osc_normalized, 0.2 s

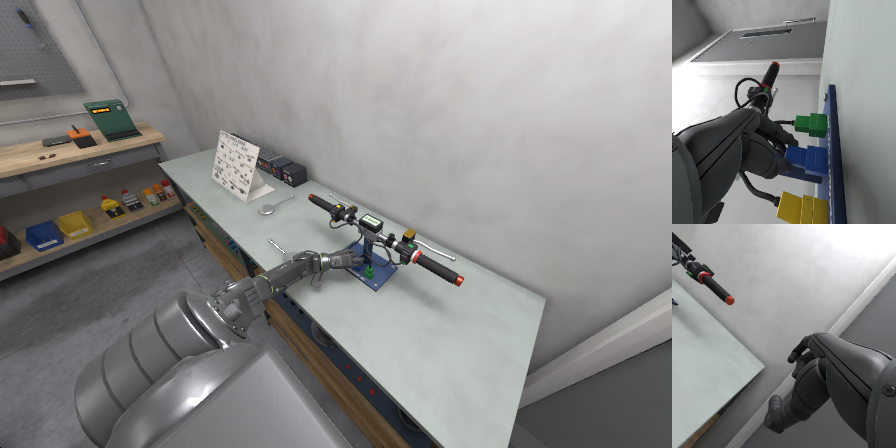R 390 -214 159, 62 17 -77, 74 19 64, 31, tips 12 9 91, 13 69 91, 5 36 62, -8 34 55, -18 32 50. L 565 374 58, 87 -10 -48, -21 81 -54, 8, tips 4 -30 104, 25 -49 107, 7 -52 106, -8 -37 47, -18 -35 43. Base. Head 43 40. Camera 112 54 692, 56 53 -64, 69 -73 0

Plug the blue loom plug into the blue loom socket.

[0.000, 0.000, 0.000, 0.000, 0.000, 0.000, 0.22, 0.000, 0.000, 0.000, 0.000, 0.000, 0.000, 0.000, 0.000, 0.000, 0.000, 0.000, 0.000, 0.000, 0.000, 0.000, -0.008, 0.018, -0.014, 0.000, 0.000, 0.000, 1.00, 0.000, 0.000, 0.000, 0.000, 0.000, 0.000, 0.000, 0.000, 0.000, 0.000, 0.000, 0.000, 0.000, 0.000, 0.000, 0.000, 0.000, 0.000, 0.000, 0.000]
